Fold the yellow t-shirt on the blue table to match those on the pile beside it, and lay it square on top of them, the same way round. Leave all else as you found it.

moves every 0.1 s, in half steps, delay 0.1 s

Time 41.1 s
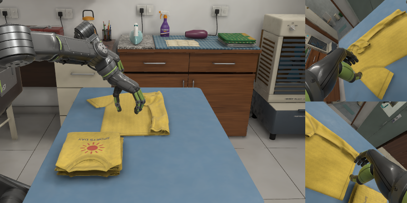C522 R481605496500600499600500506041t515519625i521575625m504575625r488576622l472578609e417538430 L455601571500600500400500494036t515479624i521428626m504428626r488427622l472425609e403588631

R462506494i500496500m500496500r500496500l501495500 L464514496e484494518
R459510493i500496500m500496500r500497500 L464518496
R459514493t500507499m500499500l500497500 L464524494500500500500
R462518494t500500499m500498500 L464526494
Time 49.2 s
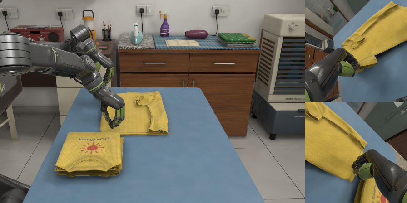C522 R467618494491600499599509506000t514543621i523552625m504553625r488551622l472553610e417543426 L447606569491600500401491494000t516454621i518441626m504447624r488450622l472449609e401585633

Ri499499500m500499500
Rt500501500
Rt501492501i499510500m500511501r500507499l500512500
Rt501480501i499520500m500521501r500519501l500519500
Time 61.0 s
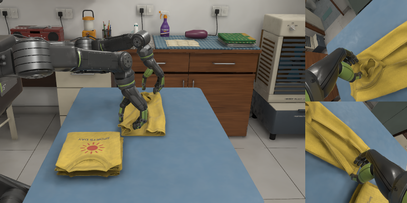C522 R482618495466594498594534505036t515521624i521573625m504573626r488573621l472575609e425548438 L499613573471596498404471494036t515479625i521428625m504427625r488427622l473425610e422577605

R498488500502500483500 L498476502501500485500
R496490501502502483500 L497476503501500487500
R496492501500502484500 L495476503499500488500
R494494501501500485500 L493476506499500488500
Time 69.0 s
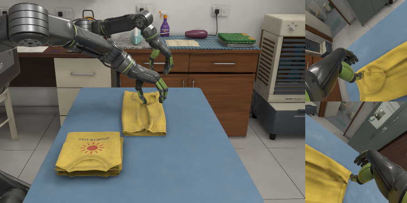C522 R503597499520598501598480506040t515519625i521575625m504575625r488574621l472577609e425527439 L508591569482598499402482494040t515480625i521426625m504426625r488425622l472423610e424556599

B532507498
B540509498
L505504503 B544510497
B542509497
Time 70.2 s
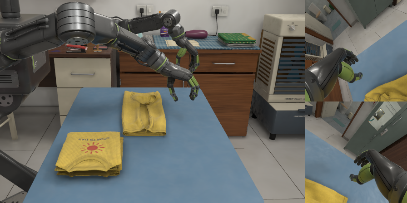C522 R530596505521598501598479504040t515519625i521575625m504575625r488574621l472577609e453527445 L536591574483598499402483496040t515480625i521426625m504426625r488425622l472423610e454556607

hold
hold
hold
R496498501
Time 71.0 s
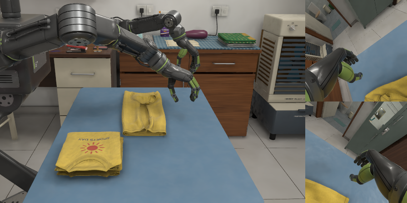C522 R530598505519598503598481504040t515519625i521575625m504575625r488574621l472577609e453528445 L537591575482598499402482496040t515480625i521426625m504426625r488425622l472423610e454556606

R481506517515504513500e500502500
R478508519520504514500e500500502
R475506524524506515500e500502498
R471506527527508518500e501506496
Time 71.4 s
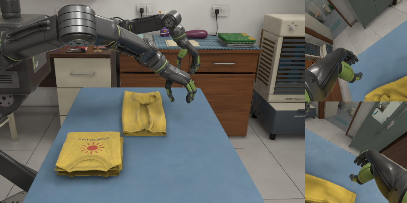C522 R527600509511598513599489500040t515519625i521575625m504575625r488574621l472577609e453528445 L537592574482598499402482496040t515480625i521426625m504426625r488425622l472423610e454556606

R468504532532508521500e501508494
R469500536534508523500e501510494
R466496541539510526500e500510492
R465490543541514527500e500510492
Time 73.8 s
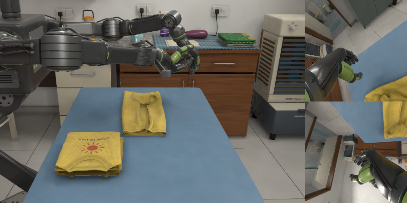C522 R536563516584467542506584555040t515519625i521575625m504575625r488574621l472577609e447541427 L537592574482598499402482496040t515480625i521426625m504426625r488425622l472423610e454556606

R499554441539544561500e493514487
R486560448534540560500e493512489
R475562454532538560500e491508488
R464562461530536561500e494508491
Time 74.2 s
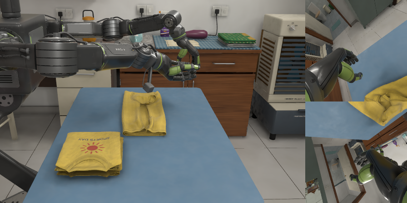C522 R537576502600502506494564577040t515519625i521575625m504575625r488574621l472577609e445543424 L537591574482598499402482496040t515480625i521426625m504426625r488425622l472423610e454556606

R454558471528532559500e494508491
R446556480526528560500e494510491
R439552485524524558500
R436542490521522557500
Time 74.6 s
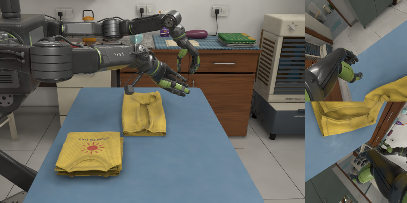C522 R527592494588546487491542590040t515519625i521575625m504575625r488574621l472577609e442545421 L537591574482598499402482496040t515480625i521426625m504426625r488425622l472423610e454556606

R432536497519520555500
R431528502518518551500
R431522504518516549500
R432514507515512546500
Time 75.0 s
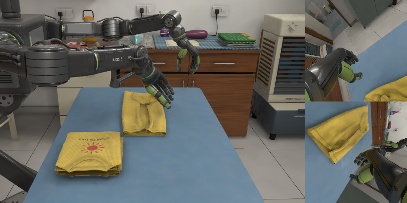C522 R512602493560579485492524597040t515519625i521575625m504575625r488574621l472577609e441546419 L537591574482598499402482496040t515480625i521426625m504426625r488425622l472423610e454556606

R434508509514510542500
R441502510513508538500
R446498508510506535500
R449494510510506533500
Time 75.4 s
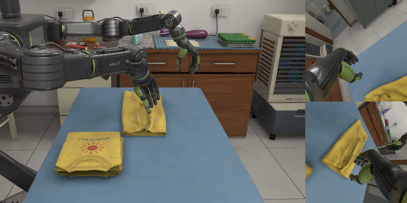C522 R497605494531595491495511599040t515519625i521575625m504575625r488574621l472577609e439548417 L537591574482598499402482496040t515480625i521426625m504426625r488425622l472423610e454556606

R455492508509504529500e498496498
R463492507507502523500
R468490505506502519500
R475492506506502515500
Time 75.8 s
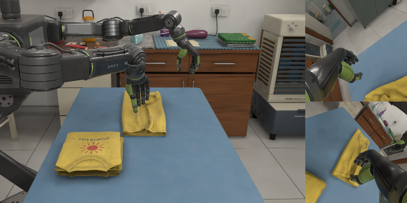C522 R486604496510599497497503600040t515519625i521575625m504575625r488574621l472577609e438548416 L537592574482598499402482496040t515480625i521426625m504426625r488425622l472423610e454556606

R482494504503500512500
R488496503502500508500
hold
hold
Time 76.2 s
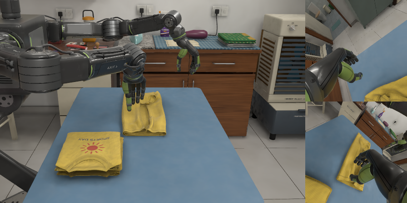C522 R482603497500600500497500600040t515519625i521575625m504575625r488574621l472577609e438549416 L537591574482598499402482496040t515480625i521426625m504426625r488425622l472423610e454556606

R498498500r500501500l500501500 L496498499t500501500m500499500l500499500
Rt500497500i500503500m500503500r500503500l500503500 L492498492500504498500t500503500i500497500m500497500r500497500l500497500
R498500500r500503500 L488498484500510498500
R498504500i500502500 L486498475498514498500
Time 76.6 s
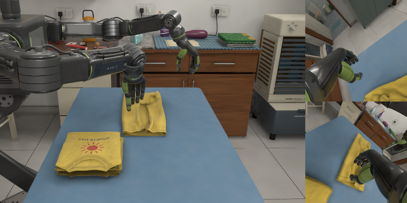C522 R482603497500600500498500600041t515519625i521575625m504575625r488576621l472578609e438549416 L537591573483599499402483497041t515481625i521425625m504425625r488424622l472422610e454556606

R498504500 L485498469497516497500
R498504500 L482500465499518496500
R498506502 L479500462499522496500
R497508503 L478500456497524497500
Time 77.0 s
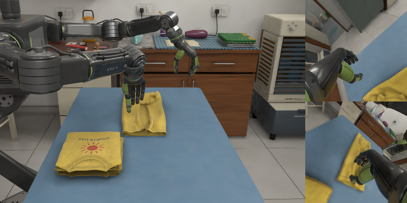C522 R482604497500600500498500600046t515516624i521577625m504578626r488577621l472579609e438550416 L534592567485599501402485509045t515483625i521423625m504423625r488422622l472421610e453558607

R496508501 L477502454497524495500
R498506500 L476504450497526495500
R498506500 L476504448497528495500
R498508502 L475506446497530495500e501508494
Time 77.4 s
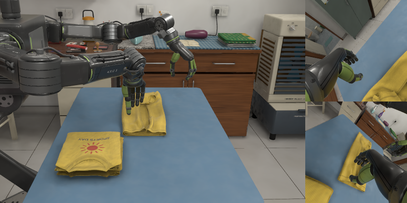C522 R482606497500600500498500600046t515516624i521577625m504578626r488577621l472579609e438551416 L530592557489599502404489527045t515483625i521423625m504423625r488422622l472421610e453561608

R498510502 L475508444497530495500
R498510502 L475508444497530495500
R498510500 L472510443497532495500
R498508500 L473508445496532493500
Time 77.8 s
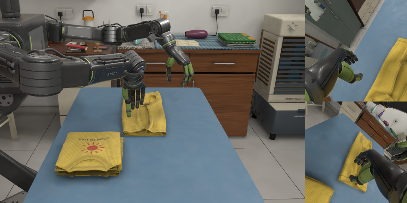C522 R482609497500600500498500600046t515516624i521577625m504578626r488577621l472579609e438551416 L525595544493600502413493549045t515483625i521423625m504423625r488422622l472421610e453563606

R498508502 L475510444496532493500
R498510502 L474512442497534495500
R498510500 L477512444497532497500
R498510500 L476512442497532497500
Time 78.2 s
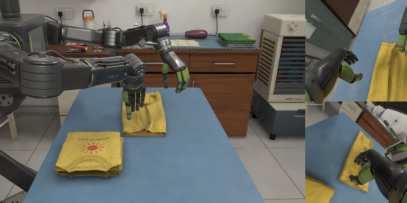C522 R482611497500600500497500600046t515516624i521577625m504578626r488577621l472579609e438552416 L520597531499600501428498569045t515483625i521423625m504423625r488422622l472421610e454567602

R498510502 L476514440498532498500
R497510503 L478516439498532500500
R497508503 L481516443500532500500
R498508502 L482518447500532500500
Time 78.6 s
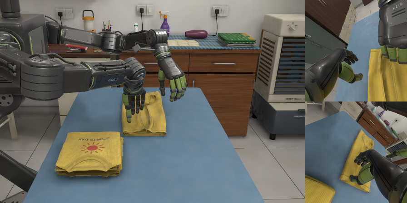C522 R482614497500600500497500600046t515516624i521577625m504578626r488577621l472579609e438554416 L516601518500600500446500584045t515483625i521423625m504423625r488422622l472421610e455569593

R498508502 L481522451500530500500
R498508502 L482524457500528500500
R497506503 L485524462498526498500e499502461
R498506502 L487524470498524498500e501494469
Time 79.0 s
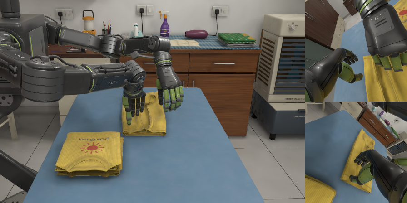C522 R482616497500600500497500600046t515516624i521577625m504578626r488577621l472579609e439555417 L512606506500600501467499595045t515483625i521423625m504423625r488422622l472421610e455571583

R498506502 L489524478500520500500e500492471
R498504502 L490526484500518500500e500496471
R496504501 L493528489500516500500e497494478
L492528494500512500500e498496484
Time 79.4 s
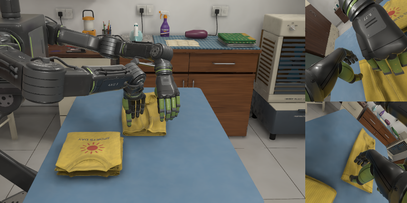C522 R482618497500600500497500600046t515516624i521577625m504578626r488577621l472579609e439555417 L510612500500600500483500599045t515483625i521423625m504423625r488422622l472421610e455570576

R498502502 L495524495500508500500e497496486
R498500502 L495514497500506500500
hold
hold
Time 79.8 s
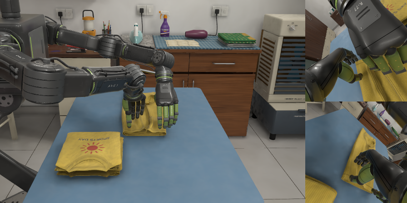C522 R482619497500600500497500600046t515516624i521577625m504578626r488577621l472579609e439556417 L509618499500600500491500600045t515483625i521423625m504423625r488422622l472421610e455569573

hold
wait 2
L497498505
hold
hold
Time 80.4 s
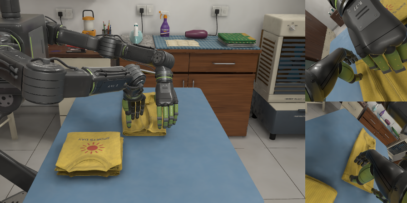C522 R482619497500600500497500600046t515516624i521577625m504578626r488577621l472579609e439556417 L509618499500600500491500600045t515483625i521423625m504423625r488422622l472421610e455569574

hold
R498502502 L498502502
R497512507 L498512502
R495518507 L496518501
R497518505 L496518501
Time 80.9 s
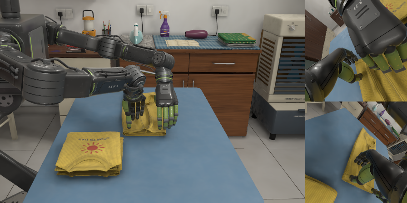C522 R482620498500600500497500600046t515516624i521577625m504578626r488577621l472579609e439556417 L509619499499600500491500600045t515483625i521423625m504423625r488422622l472421610e455570574

R498514502 L498514502
R498510500 L498510502
R498506500 L498506500
R498506500 L496504501m500499500
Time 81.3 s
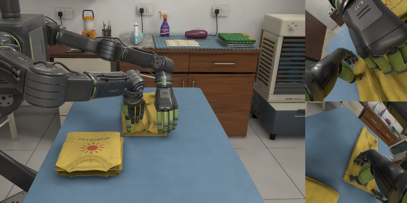C522 R481624498500600500497500600046t515516624i521577625m504578626r488577621l472579609e439558418 L509623499500600500491500600045t515483625i521423625m504423625r488422622l472421610e455572573

R500506502 L497504503
R500506502 L497506503
L498506502500500500500
R498506500
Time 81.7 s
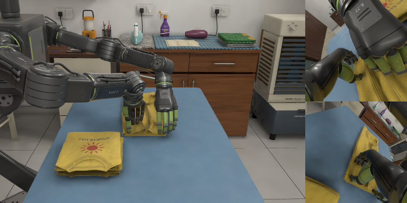C522 R481625498500600500497500600046t515516624i521577625m504577625r488577621l472579609e440559418 L509623499500600500491500600045t515484624i521423625m504423625r488422622l472421610e454572573

hold
Lt501500500
Rt500505500i500498500m500499500r500494500l500494500 L497506503t501496499i500501500m500501500r500506500l500505500
R498504502t500511498i500494499m500497499 L497506505t501488499i500505500m500503500
R499504504t501521496i500489498m500494499 L497506507t502479496i500510499m500505499
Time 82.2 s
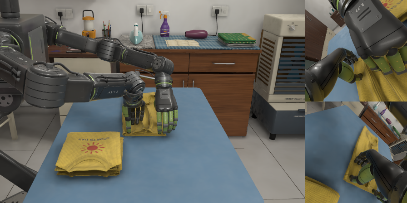C522 R482625498500600500497500600044t515517624i521577625m504577625r488574621l472576609e440559418 L509623499500600499491501600044t515482624i521423625m504423625r488425622l472423610e454572573

R497506507t502530492i499484497m500491498r500498500l500498500 L496506509t502470491i500516497m500508498r500503500l500503500
R495504507t503526492i499485497m500491499r500497500l500497500 L496506511t502474491i499517496m500509498r500504500l500504500
R495502507t501514495m500493499r500495500l500495500 L498504511t501487496i500511498m500507499r500506500l500506500
R497502507t500504500i500494499m500495500r500493500l500493500 L498504509t500498501i500505500m500505500r500506500l500506500
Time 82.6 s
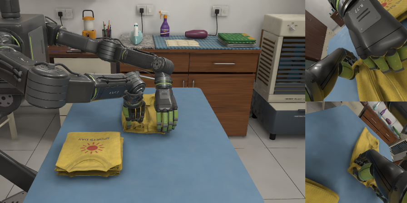C522 R482626499500600500497500600006t517544618i520563623m504567623r488570621l472572609e440559418 L509624500500600499491501600004t517454617i521437623m504433623r488430622l472428610e454573574

R497504505t500499502i500496500r500494500l500494500 L498504509t500503503i500503501r500505500l500506500
R497506507t500498502m500498501r500495500l500495500 L496506509t499503502m500502501r500505500l500505500
R497506507t500496502i500498500r500496500l500496500 L496506509t499505502i500502500r500504500l500504500
R497506505t500498501m500499501 L498508511t499504502i500501500m500501501r500504500l500503500
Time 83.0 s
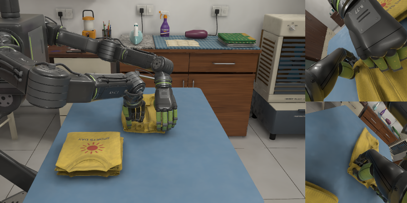C522 R482626500500600500497500600006t516541621i520561624m504564624r488562621l472564609e440559419 L509624501500600499491501600005t516458620i521439624m504436624r488437622l472435610e455573575

R497506505t500498501r500498500 L498508511t499505502l500502500
R497506505t500504499i500496500m500498500l501499500 L498506511t500499500i500502500m500502500l500502500
R497506507t501509497i500494499m500497500r500499500 L498508511t501493498i500505499m500503499r500501500
R497506507t502518493i500489497m500495499r500499500l500498500 L499508513t502485494i500509497m500505498r500501500
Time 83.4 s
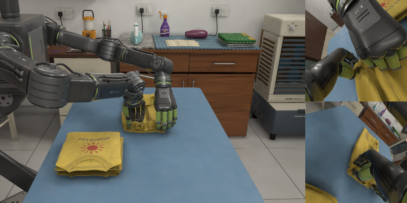C522 R482626501500600500497500600006t516539621i520559624m504562624r488560621l472562609e441559419 L509624502500600499491501600006t516460622i521440624m504438624r488440622l472438610e455573576

R497506507t502520491i500489496m500494498r500498500 Lt502483492i500511497m500506498l501501500
Rt503521490i500487495m500494498r500498500l500498500 L496506511t502481491i499512496m500506498r500501500
R495506507t503522490m500494498r500498500l500498500 L496506511t502481491i499513496r500501500l500502500
R495506507i499486495 L498508511t502480490i499514495m501505498r500502500
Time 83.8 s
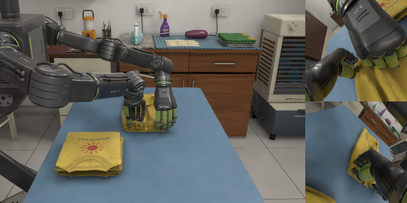C522 R482625502500600500498500600003t516541621i521559624m504560624r488558621l472560609e441559420 L509624503500600499491501600001t516457621i521441624m504441623r488441622l473439610e455573578

R495506507t502522490m500493498r500498500 L498508511m501506498r500502500l500502500
Ri499485495l500499500 L498508511t503480490i499515495r500502500
Rt503523489l500499500
R497506503i500484494m501493497r500499500l500498500 Lt503479490r500501500l500501500
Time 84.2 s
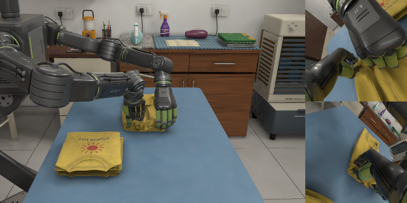C522 R482625503500600500498500600003t516541622i520559625m503559624r488556622l472558609e442559420 L509624504500600499491501600001t516457621i520441624m504442624r488444622l473442610e455574579

Rr500498500 Li500515495m500507498r500501500
Ll500501500
Rt502524489i499484494 Lt503478489i500516494r500501500l500501500
Rm500492497 Li499517494m501507497r500501500l500502500
Lr500501500
Rt502524488l500499500
Ri499483494r500499500 Lt503477489m500507497r500501500
R496506501
Rt502525488
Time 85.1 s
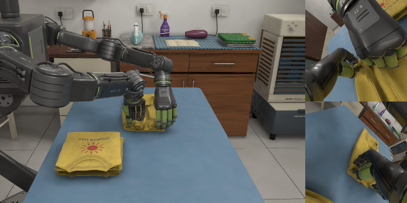C522 R482625503500600500498500600002t517541622i522559625m504559625r488555622l472556609e442559420 L509623504500600499491501600000t516457622i520441625m504443624r488446622l472444610e455574579

Ri498483493m501491497r500498500 Lt503476488i500518494m501508497r500501500l500501500
hold
Rl500499500 Li499518493
Rt502526487i498482493 Lt503475488r500501500l500501500
Li498518493m500508497
hold
Lt503475487r500501500
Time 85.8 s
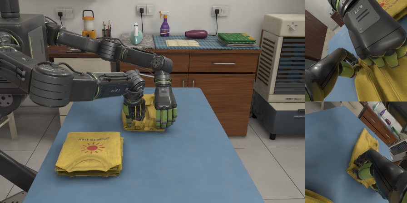C522 R482625503500600500497500600002t516541622i520559625m504558625r487554622l472555609e442559420 L509623504500600499491501600000t516457622i521442625m504444625r488448622l472446610e455574579

Lt503474486i498519492m501508496l500501500
R496502501498500500500 L495506507t502474487r500501500
R496494501 L495498507502500500500
R497484503498500500500m500491496 L497488507500500500500
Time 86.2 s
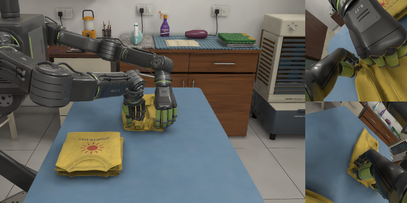C522 R482625503500600500497500600002t516541622i520559625m504558625r487554622l472555609e442559420 L509623504500600499490501600000t517456622i524442625m504445624r488449622l472447610e455573579

R497474505498500500500r500499499 L497478507r500501500l500501500
R497468505496500499500 L495468507
R495466505r500499500l501499500 L496464509498500498500
R495464507498500500500 L499464513
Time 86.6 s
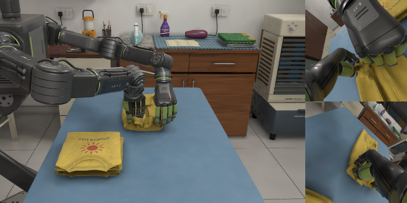C522 R482621503500600498498502600002t516541622i520559625m504558625r487553621l472555609e442557420 L509619505500600499490501600000t517455622i525442626m504445624r488450622l472448610e455572581

R498464509496500501500 L499462513498500500500
R498462511 L499460513498500500500
R499458513496500499500 L498458517496500499500
R499458513496500501500t503527487e509470512 L496458519
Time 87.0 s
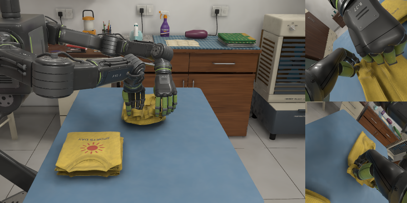C522 R481613504500600496497504600002t516541622i520559625m504557625r487553622l473554609e443553421 L509612507500600497490503599000t517455622i525442626m504445624r488450622l472448610e456569585

R498458517496500501500e511472514 L499458521496500501500e503478520
R497456521496500499500 L497456523496500501500e503478520
R498454525496500499500i500481493 L498452527496500499500
R497454531494500501500i500480492m501491496 L497452533496500499500
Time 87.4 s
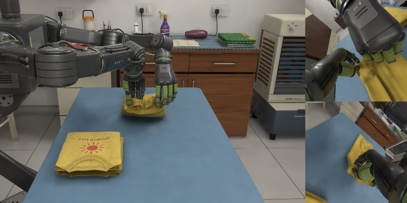C522 R481604508500600493498507600002t516542623i520560626m504558625r487553622l473554609e445548424 L509602512500600494490506599000t517455622i525442626m504445624r488450622l472448610e456565590

R497452540494500501500r500499499 L499452539496500499500
R496454544496500499500 L497454542496500501500
R497458548496500499500 L496458546496500501500
R497464550494500499500r500499500e523470548 L497464548494500499500
